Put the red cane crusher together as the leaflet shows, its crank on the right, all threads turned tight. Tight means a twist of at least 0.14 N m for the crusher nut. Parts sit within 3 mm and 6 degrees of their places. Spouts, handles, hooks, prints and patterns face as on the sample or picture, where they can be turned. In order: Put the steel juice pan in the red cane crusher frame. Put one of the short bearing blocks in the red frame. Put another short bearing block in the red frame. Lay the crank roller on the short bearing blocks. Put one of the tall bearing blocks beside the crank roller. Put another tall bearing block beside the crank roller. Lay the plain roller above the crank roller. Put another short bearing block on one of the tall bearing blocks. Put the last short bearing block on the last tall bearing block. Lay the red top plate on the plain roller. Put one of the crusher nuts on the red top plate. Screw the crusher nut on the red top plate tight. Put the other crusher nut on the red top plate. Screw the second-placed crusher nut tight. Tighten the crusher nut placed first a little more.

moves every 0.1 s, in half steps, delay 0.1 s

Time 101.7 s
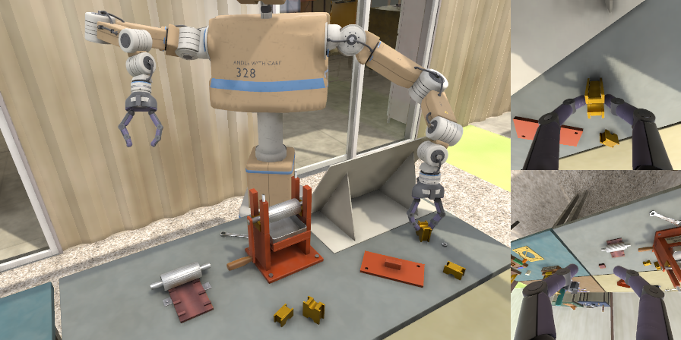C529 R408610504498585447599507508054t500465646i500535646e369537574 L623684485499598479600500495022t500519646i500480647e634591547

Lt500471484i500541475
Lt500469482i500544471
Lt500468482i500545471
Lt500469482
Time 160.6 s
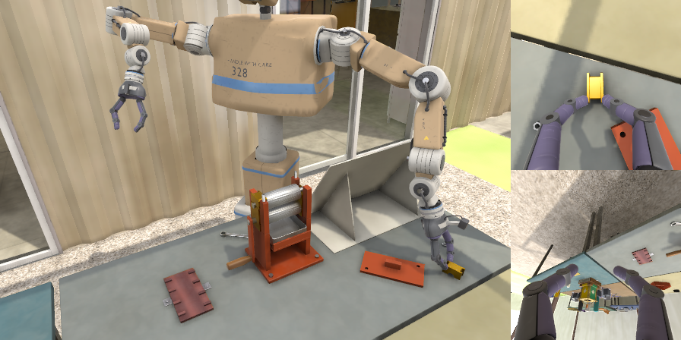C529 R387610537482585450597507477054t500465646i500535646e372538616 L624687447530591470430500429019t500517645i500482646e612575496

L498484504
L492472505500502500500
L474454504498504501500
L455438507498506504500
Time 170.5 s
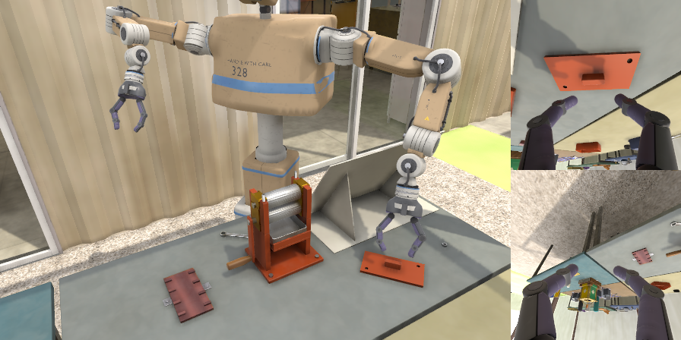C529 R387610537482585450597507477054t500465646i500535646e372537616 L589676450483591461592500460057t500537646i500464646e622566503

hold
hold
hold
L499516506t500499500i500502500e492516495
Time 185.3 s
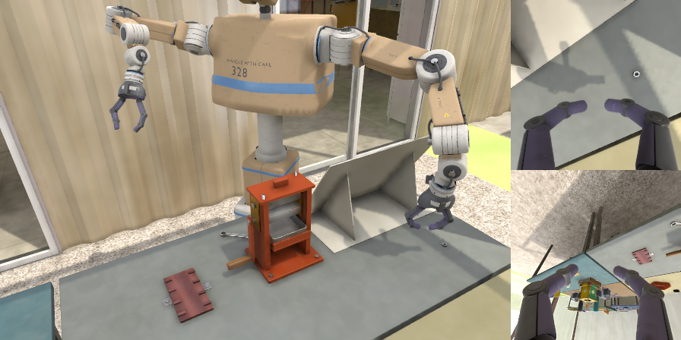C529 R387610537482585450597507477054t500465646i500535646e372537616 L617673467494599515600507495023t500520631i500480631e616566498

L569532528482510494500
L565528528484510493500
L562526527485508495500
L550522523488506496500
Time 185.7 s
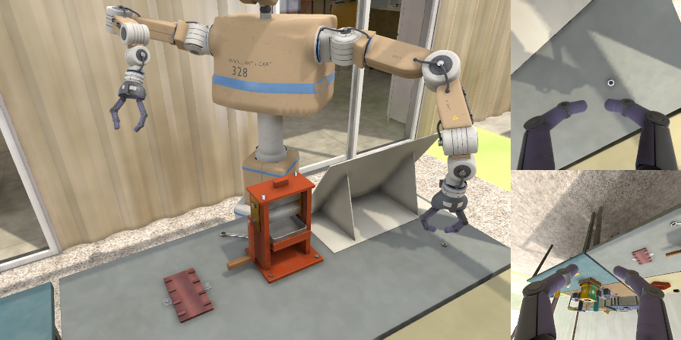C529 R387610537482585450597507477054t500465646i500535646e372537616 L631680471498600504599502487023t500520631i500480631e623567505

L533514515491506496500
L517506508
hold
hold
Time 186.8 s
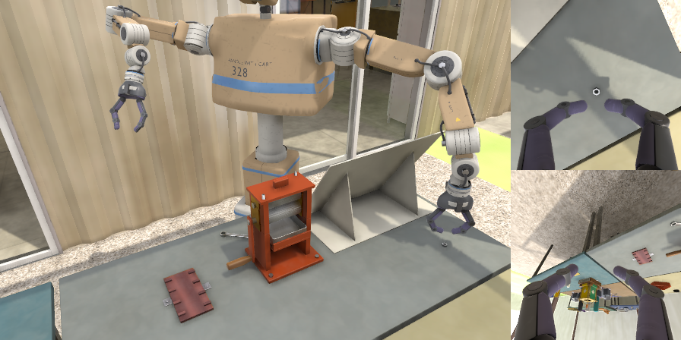C529 R387610537482585450597507477054t500465646i500535646e372537616 L635682473500600500599500484023t500520631i500480631e624567507

L499516503500498500500t500499499i500501500
L501534502
L500546500497498499500
L500546500i500501500
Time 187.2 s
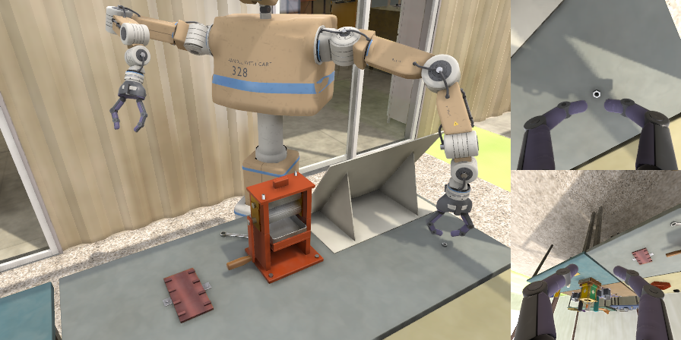C529 R387610537482585450597507477054t500465646i500535646e372537616 L635687473500600500599500485022t500519630i500481631e621572504

L499536503
L499522503500500500500
L499508503
L499500503
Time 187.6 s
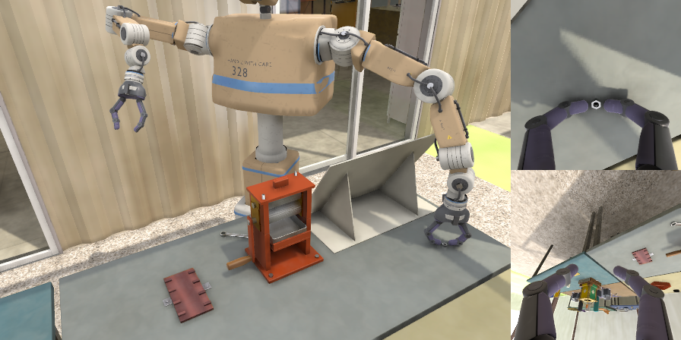C529 R387610537482585450597507477054t500465646i500535646e372537616 L636695473500600500599500486021t500519630i500482630e618578503

hold
Lt500496500i500505500
hold
Lt500496500i500505500
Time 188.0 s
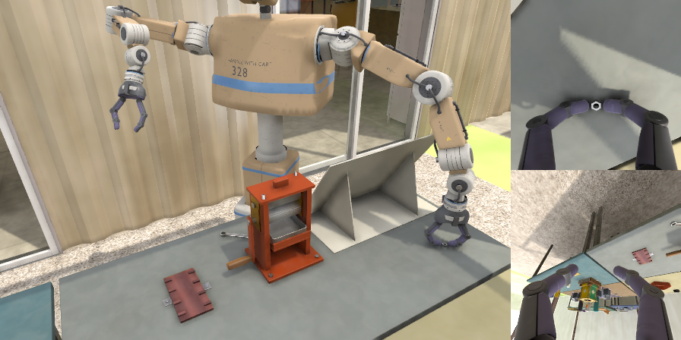C529 R387610537482585450597507477054t500465646i500535646e372537616 L635695473500600500599500486015t500516630i500485631e618578503

Lt500497500i500505500
Lt500497500i500505500
Lt500501500i500501500
Lt500500499i500503498
Lt500498498i500504497
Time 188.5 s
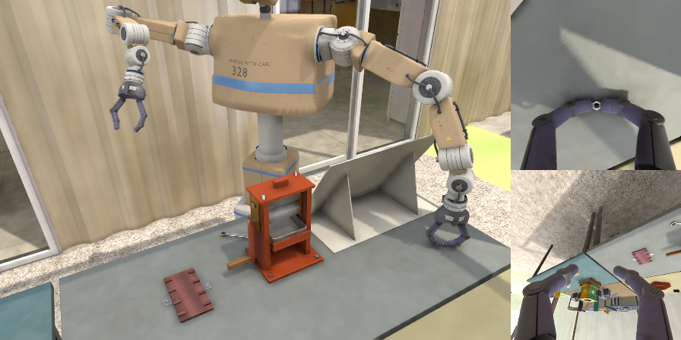C529 R387610537482585450597507477054t500465646i500535646e372537616 L635695473500600500599500486010t500515630i500488631e618578503

hold
Lt500497499i500504498
Lt500497499
hold
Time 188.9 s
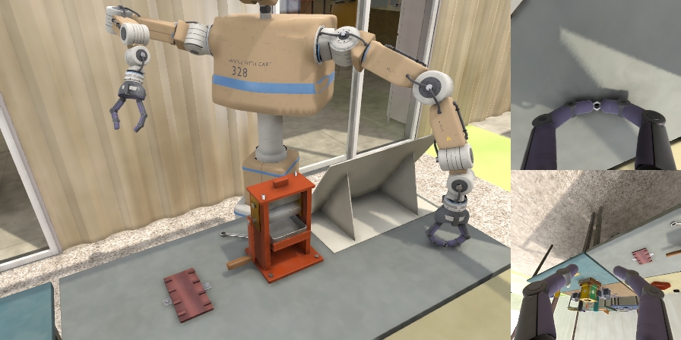C529 R387610537482585450597507477054t500465646i500535646e372537616 L635695473500600500599500486008t500514629i500489630e618578503

hold
L499492503i500505498
L498488501
L496482500
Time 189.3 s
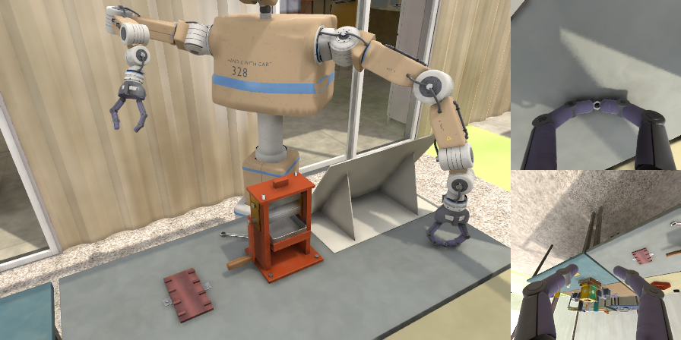C529 R387610537482585450597507477054t500465646i500535646e372537616 L635694473500600500599500486008t500514629i500490630e618577503

L492474498501498502500
L472462494505492504500
L449450487509486504500
L425438478513480506500
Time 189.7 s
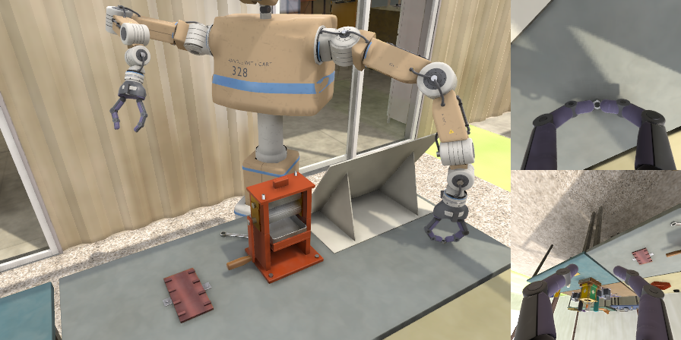C529 R387610537482585450597507477054t500465646i500535646e372537616 L630687471498600503600502491008t500514630i500490630e620572503

L408430473517476508500
L398424469521474508500
L395422469520472506500
L390420472519470507500
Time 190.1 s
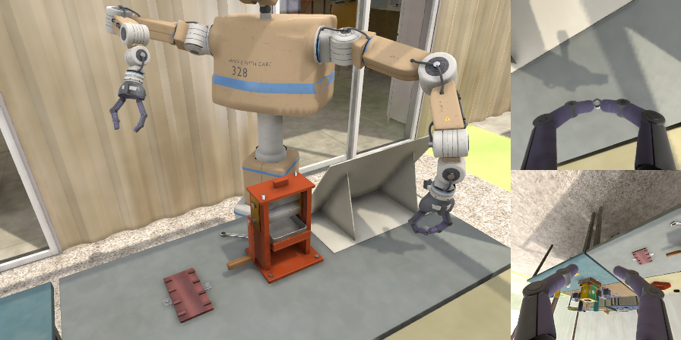C529 R387610537482585450597507477054t500465646i500535646e372537616 L610672465492599514599507510008t500514630i500490630e616567497

L393418480516470507500
L397414489509470506500
L396412496501470506500
L401410503496470509500
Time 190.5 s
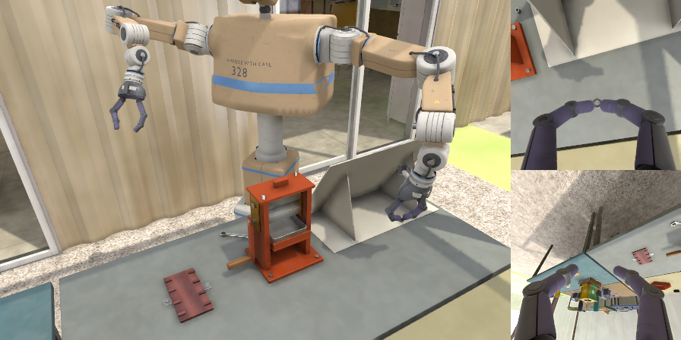C529 R387610537482585450597507477054t500465646i500535646e372537616 L588655462484597517594510531008t500514630i500490630e614561495

L402408505495470510500
L402408505494470509500
L403408507497470507500
L402404509504470500500e467464474
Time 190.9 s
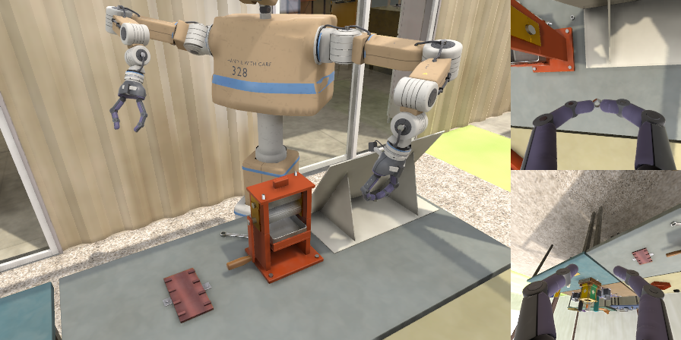C529 R387610537482585450597507477054t500465646i500535646e372537616 L568637462476597508585517550008t500514630i500490630e616557497

L404404513511472491500t500496498i500504499e441442454
L407412518514474482500e414426445
L408424527516474476500e394420448
L402454540508472476500e395426460
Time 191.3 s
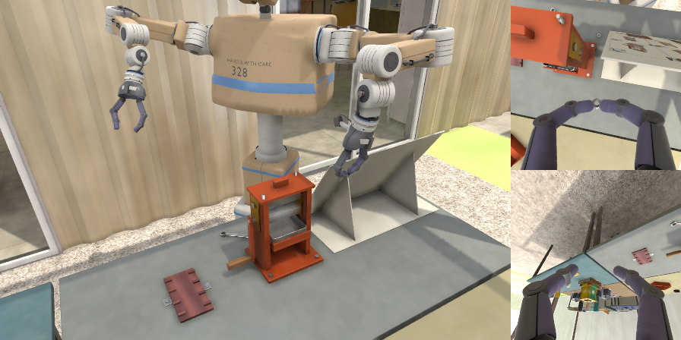C529 R387610537482585450597507477054t500465646i500535646e372537616 L548619465486598512575502567007t500513629i500489631e601543487

L400486551498470478500e398436472
L402512559489472483500e398448481
L406526561485474488500e397472482
L426528551486480492500e412496484
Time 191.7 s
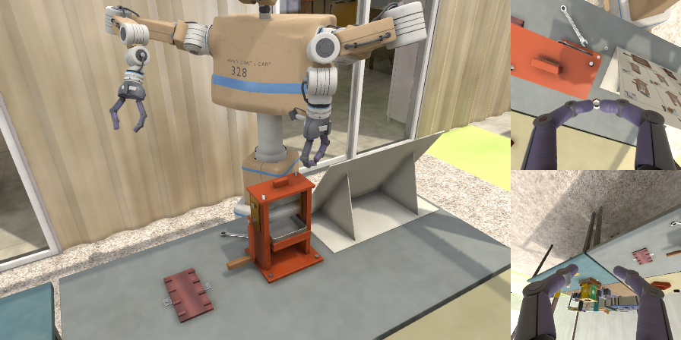C529 R387610537482585450597507477054t500465646i500535646e372537616 L528620476498600505560497580007t500513629i500489631e579532483

R503496501 L448520537491484496500e433504490
L472510520496492500500
hold
hold
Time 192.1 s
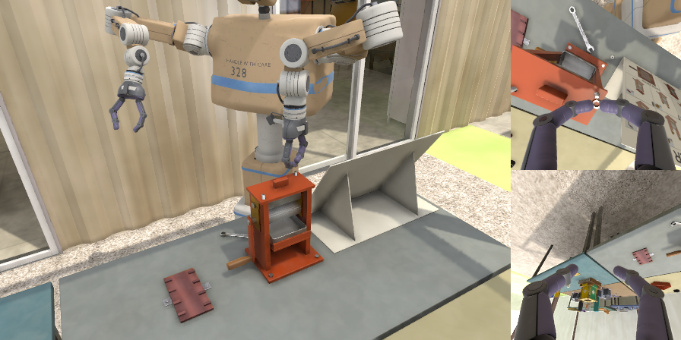C529 R386610537482585450597507477054t500465646i500535646e372537616 L521623481500600500554500584007t500513629i500489631e570532482

Lt500497499i500506497
hold
hold
L504498500
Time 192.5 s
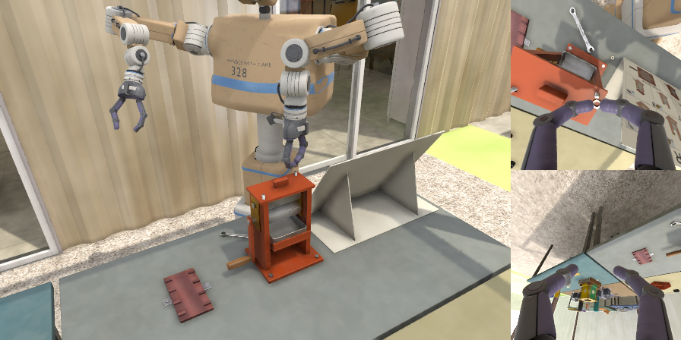C529 R387610537482585450597507477054t500465646i500535646e372537616 L521623481500600500554500584007t500513630i500490631e571533482

L506500499
hold
hold
hold
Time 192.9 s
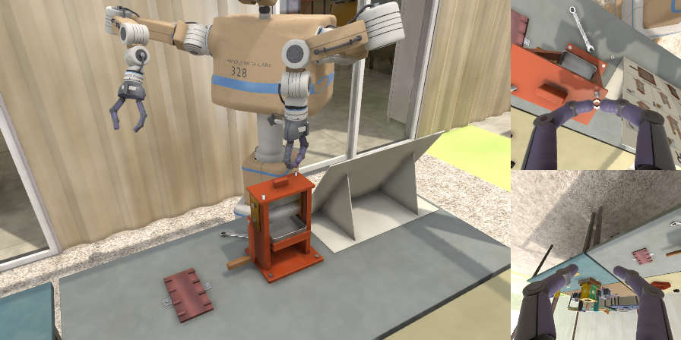C529 R387610537482585450597507477054t500465646i500535646e372537616 L521623480500600500554500584007t500513630i500490631e571533482

L502504503499498498500
L500510504499494498500
L499514503
L501514502500496500500
L502512503
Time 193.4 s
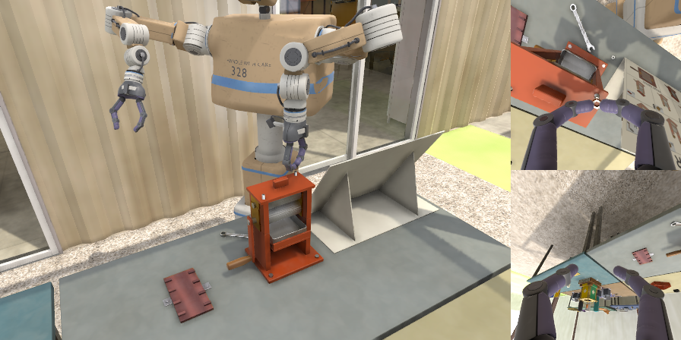C529 R386610537482585450597507477054t500465646i500535646e372537616 L521626481501600500552500585007t500513630i500490631e570535481

L502508503
L501506502
L503506501
hold
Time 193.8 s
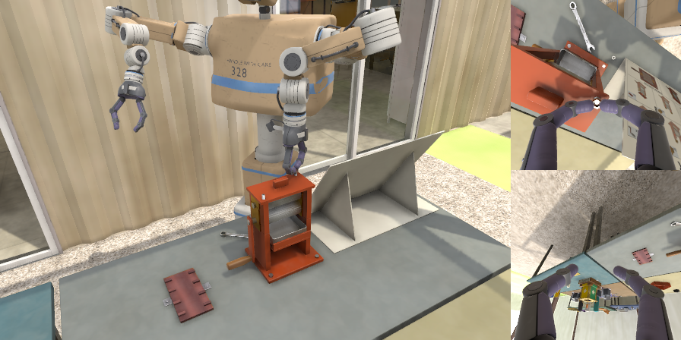C529 R387610537482585450597507477054t500465646i500535646e372537616 L521628481501600500551500586007t500513630i500490631e569536480

L504502502
hold
hold
L504500502500546500500t500496497i500506496
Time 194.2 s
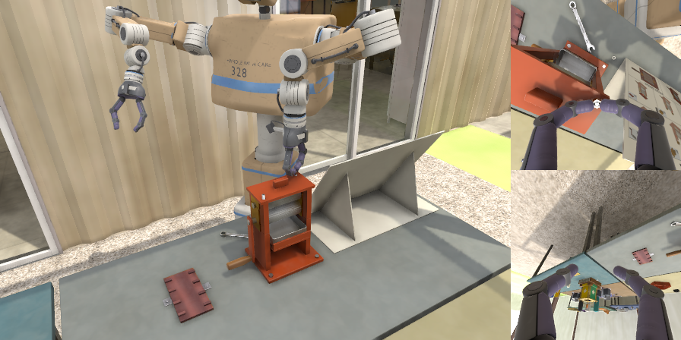C529 R386610537482585450597507477054t500465646i500535646e372537616 L521629481501600500551500586007t500514630i500490631e569536480

L505500504500592500500t500493495i500511493
L507500503500614500500t500490494i500514491e495490503
L506500501500616500500
L506500501500620500500i500516491
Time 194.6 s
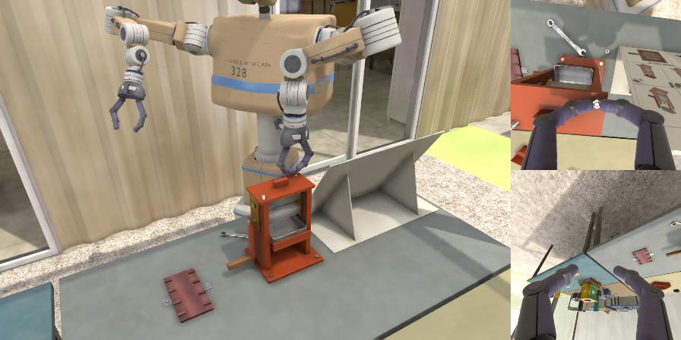C529 R386610537482585450597507477054t500465646i500535646e372537616 L521629481500600500592500539007t500513630i500490631e569534481

L504500500500618500500e493488504
L504500500500618500500
L504500500500618500500
L503500498500616500500
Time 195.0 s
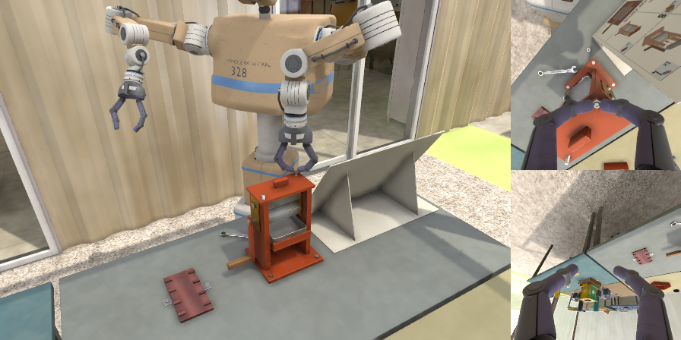C529 R386610537482585450597507477054t500465646i500535646e372537616 L521629481500600500591500458007t500513630i500490631e569532482

L502500499499618498500e490486504
L502500499499618498500
L501500497500618500500e499502498
L499500498500620500500
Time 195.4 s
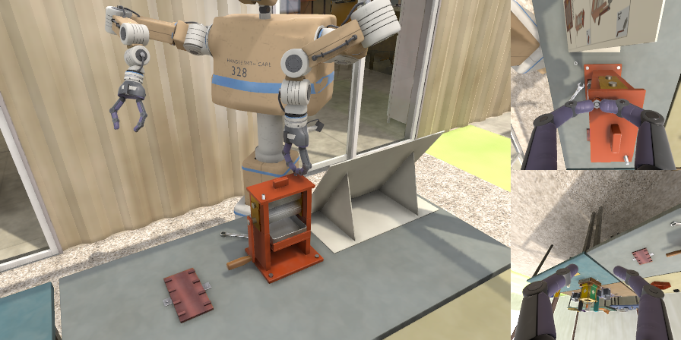C529 R387610537482585450597507477054t500465646i500535646e372537616 L522629481501600500529500404007t500513630i500490631e568531482

L499500498500610500500
L500500500500572500500
hold
L498500501
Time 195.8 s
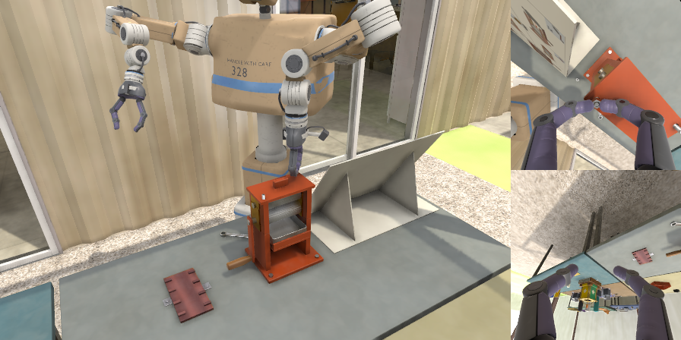C529 R387610537482585450597507477054t500465646i500535646e372537616 L522629481501600500466500406007t500513630i500489631e568530482

L498500501498500501500
hold
hold
L498500501500544500500
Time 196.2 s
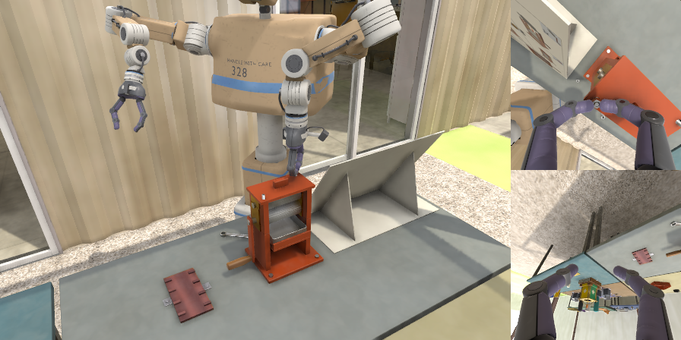C529 R387610537482585450597507477054t500465646i500535646e372537616 L522629481500600500466500406007t500513630i500489631e568530482

L498500501500590500500e496506498
L498500501500612500500
L498500501500616500500
L499500503500614500500
